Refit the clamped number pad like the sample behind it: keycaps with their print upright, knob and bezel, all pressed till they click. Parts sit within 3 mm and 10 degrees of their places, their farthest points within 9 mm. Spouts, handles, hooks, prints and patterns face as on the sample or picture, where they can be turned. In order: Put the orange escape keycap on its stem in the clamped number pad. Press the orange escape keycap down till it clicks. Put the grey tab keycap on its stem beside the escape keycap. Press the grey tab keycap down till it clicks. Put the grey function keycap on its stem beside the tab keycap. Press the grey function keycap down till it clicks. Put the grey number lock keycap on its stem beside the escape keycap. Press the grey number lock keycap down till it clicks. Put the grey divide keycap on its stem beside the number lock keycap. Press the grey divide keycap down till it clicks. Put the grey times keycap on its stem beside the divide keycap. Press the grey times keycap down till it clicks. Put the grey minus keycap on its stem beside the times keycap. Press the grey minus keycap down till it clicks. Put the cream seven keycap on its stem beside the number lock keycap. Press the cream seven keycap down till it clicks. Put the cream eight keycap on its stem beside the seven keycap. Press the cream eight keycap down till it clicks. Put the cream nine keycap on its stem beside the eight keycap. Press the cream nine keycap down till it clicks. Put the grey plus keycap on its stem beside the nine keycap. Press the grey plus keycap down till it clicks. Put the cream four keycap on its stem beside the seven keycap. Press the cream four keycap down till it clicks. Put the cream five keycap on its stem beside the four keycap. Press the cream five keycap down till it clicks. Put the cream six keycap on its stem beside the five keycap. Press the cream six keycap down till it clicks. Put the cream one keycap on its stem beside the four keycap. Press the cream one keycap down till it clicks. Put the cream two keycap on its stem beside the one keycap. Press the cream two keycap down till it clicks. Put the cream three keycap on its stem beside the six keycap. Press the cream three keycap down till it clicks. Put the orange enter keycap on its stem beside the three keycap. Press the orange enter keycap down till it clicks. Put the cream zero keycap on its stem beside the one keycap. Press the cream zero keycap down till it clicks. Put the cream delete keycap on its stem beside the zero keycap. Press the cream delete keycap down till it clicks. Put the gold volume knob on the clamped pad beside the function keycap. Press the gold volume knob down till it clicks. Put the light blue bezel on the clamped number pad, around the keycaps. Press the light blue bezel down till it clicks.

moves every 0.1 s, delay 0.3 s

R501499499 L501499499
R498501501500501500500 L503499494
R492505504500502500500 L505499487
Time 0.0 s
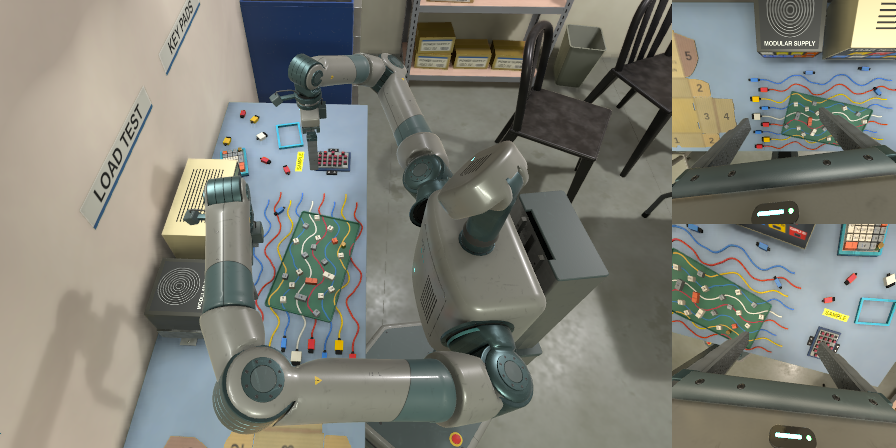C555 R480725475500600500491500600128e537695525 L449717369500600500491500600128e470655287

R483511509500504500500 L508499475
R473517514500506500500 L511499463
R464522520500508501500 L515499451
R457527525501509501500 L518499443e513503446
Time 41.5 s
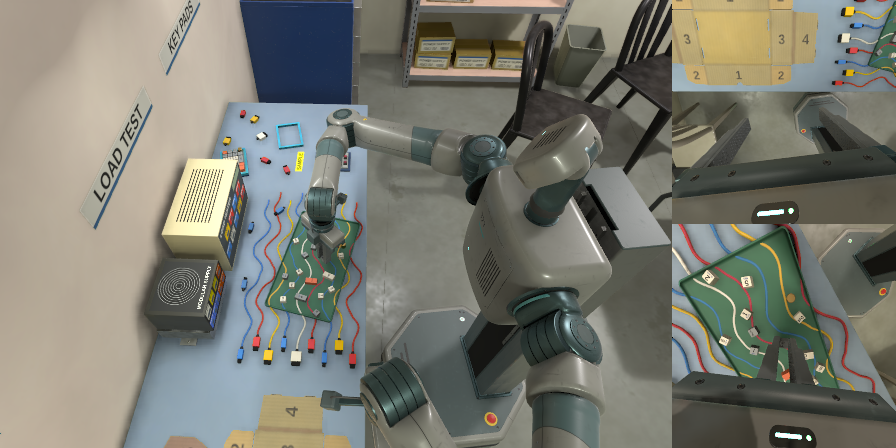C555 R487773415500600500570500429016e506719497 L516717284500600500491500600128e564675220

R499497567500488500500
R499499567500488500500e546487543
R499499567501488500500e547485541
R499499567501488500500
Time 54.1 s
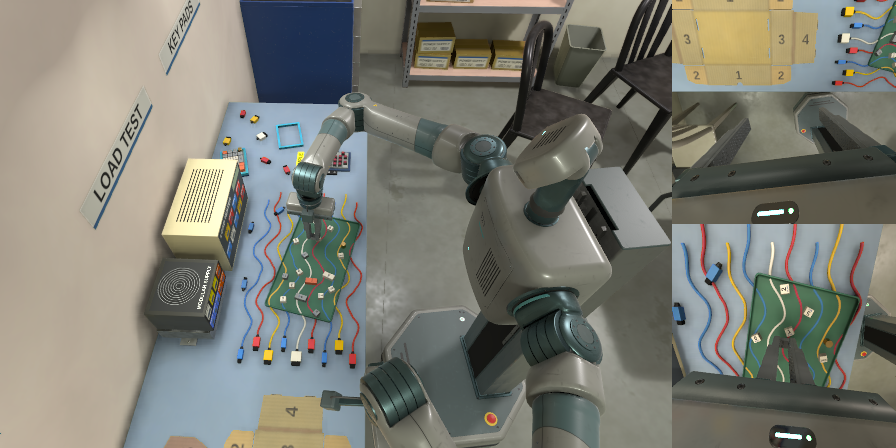C555 R480772432500600500598500480016e515715509 L516717284500600500491500600128e564675220

R508499567501497500500
R508499566501497500500
R508500566501497500500
R508500566501497500500
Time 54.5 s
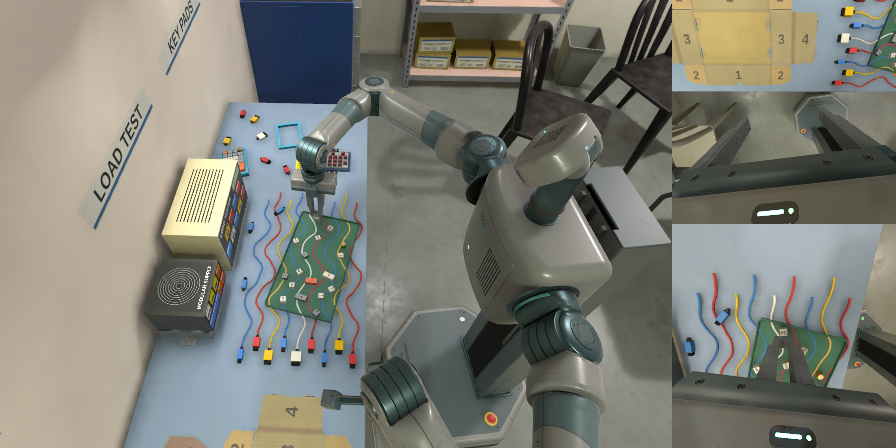C555 R482770456500600499599499484016e534711526 L516717285500600500491500600128e564675220

R507499567500497500500
R508499566500497500500
R508499566500497500500
R508499563501497501500
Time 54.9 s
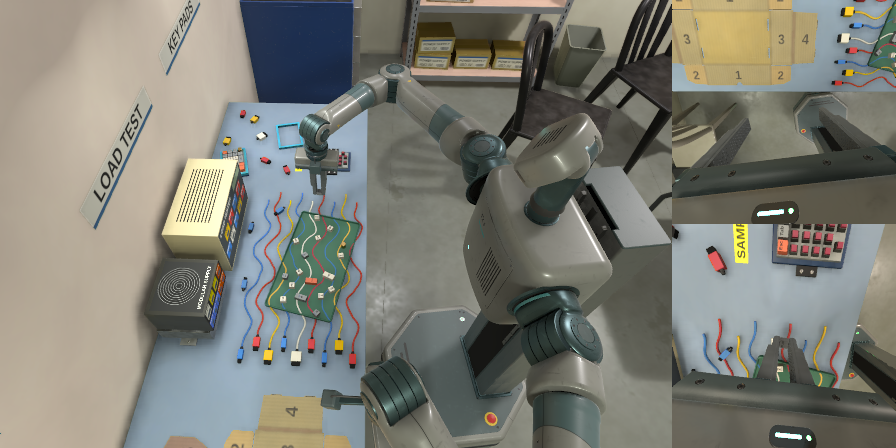C555 R484770479500600500599500488016e550707535 L516717285500600500491500600128e564675220

R507499558501497501500
R506501547501497501500
R504502534501497500500
R503502520
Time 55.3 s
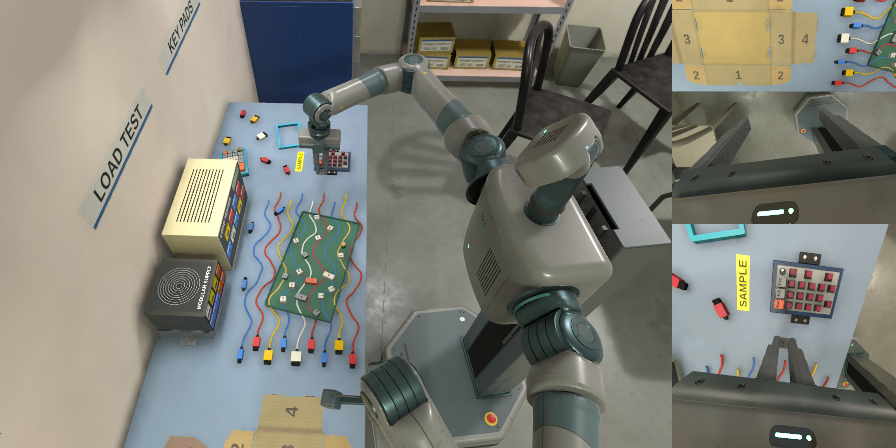C555 R486770501500600499600500491016e563703540 L516717285500600500491500600128e564675220

hold
hold
hold
hold
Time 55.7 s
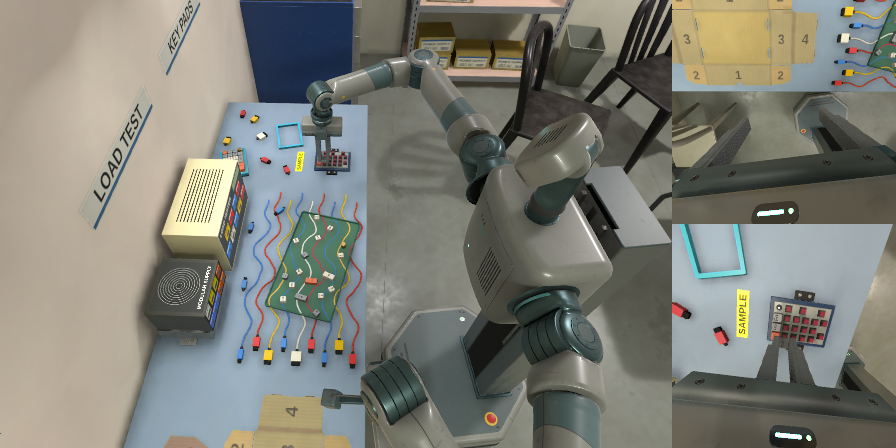C555 R486771512500600500600500494016e567701541 L516717285500600500491500600128e564675220

hold
hold
R501499498
hold
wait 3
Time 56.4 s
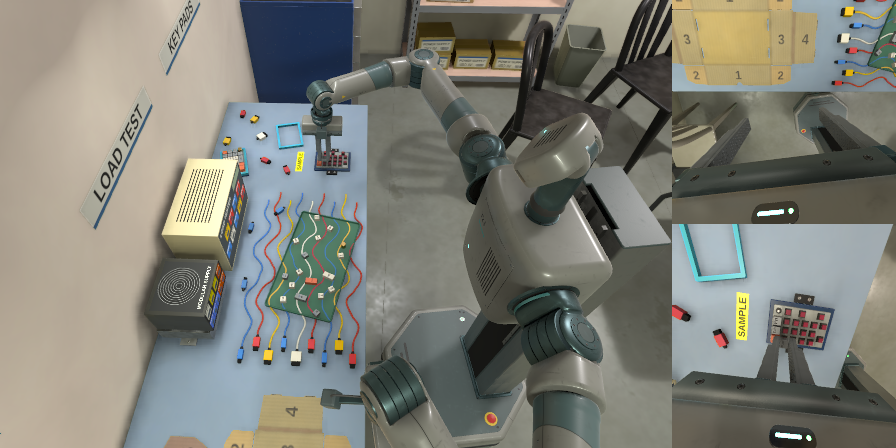C555 R487771512500600500600500494016e567701541 L516717285500600500491500600128e564675220

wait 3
R502503499
R502507500
R502509500
R501508500500500500510
R501505500500500501504
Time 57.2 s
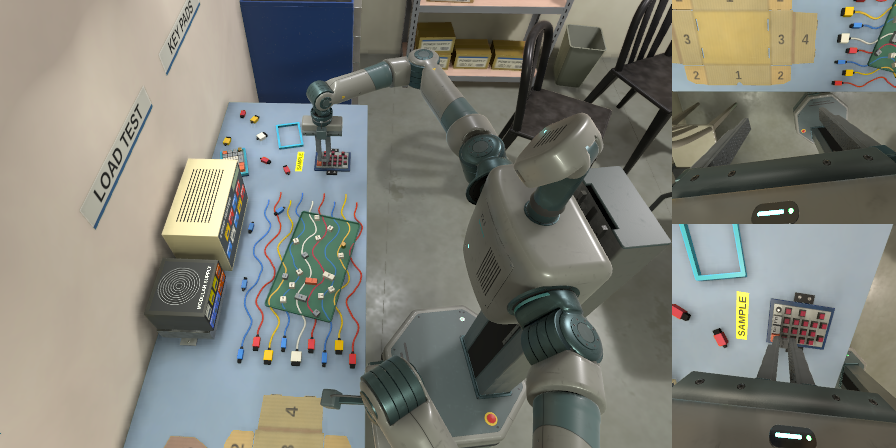C555 R487772512500600500600500494016e567701541 L516717285500600500491500600128e564675220

hold
hold
R501499499
hold
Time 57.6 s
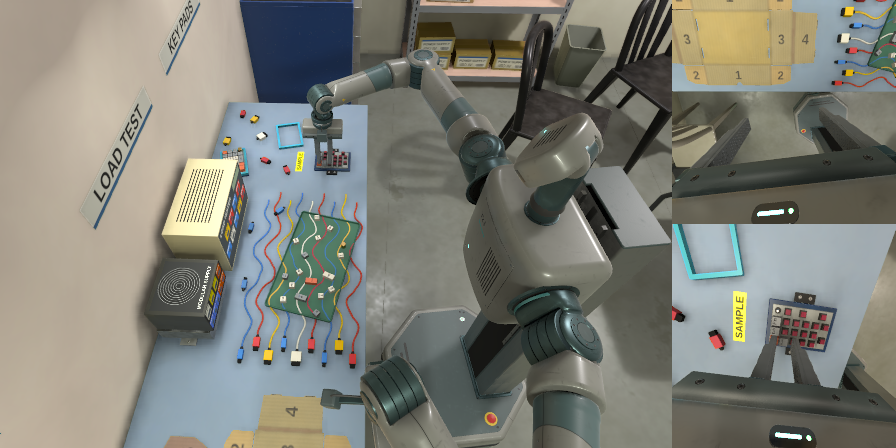C555 R487775512500600500600500494020e567702541 L516717285500600500491500600128e564675220

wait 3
R501497500
R501495500500500500480
R501495500
hold
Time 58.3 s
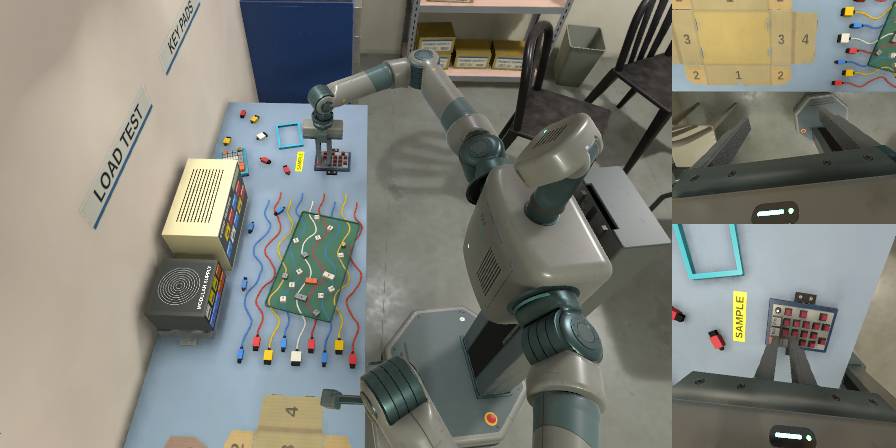C555 R487775512500600500600500494020e567702541 L516717285500600500491500600128e564675220

hold
R501500499
R501506499
R501514499
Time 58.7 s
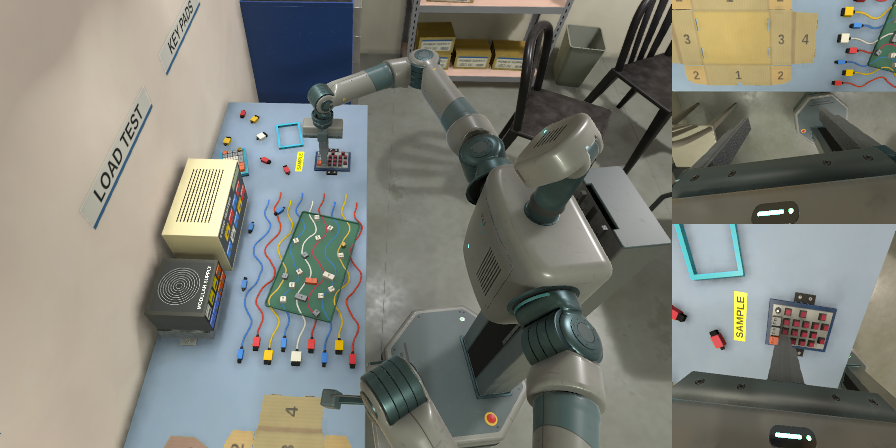C555 R487774512500600500600500494000e567702541 L516717285500600500491500600128e564675220

R501519500
R501524500
R501525500
hold
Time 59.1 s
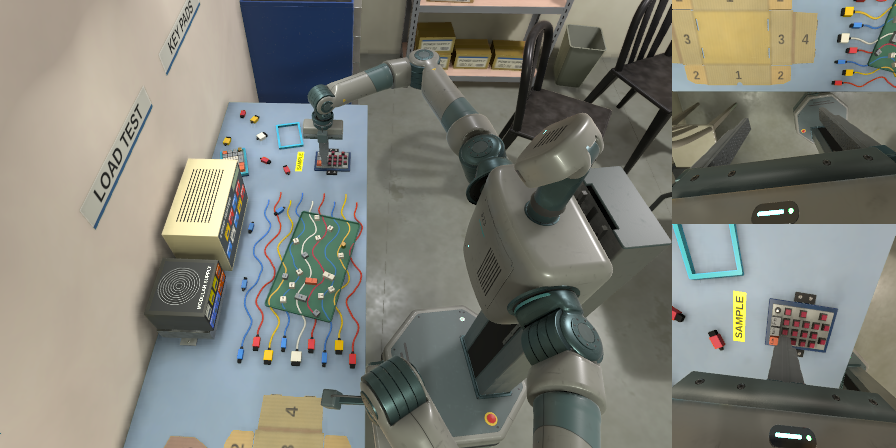C555 R487775512499600500600501494000e567702541 L516717285500600500491500600128e564675220

R501525500
hold
hold
hold
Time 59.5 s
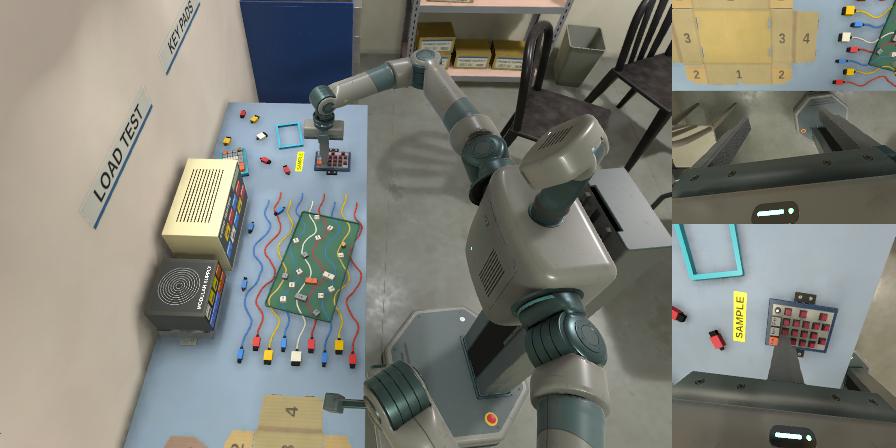C555 R487775512498600501600502494000e567702541 L517717284500600500491500600128e564675220

R501511500
R501498499
R500488494499502498500
R498481485499504499526
R496480466499508500500
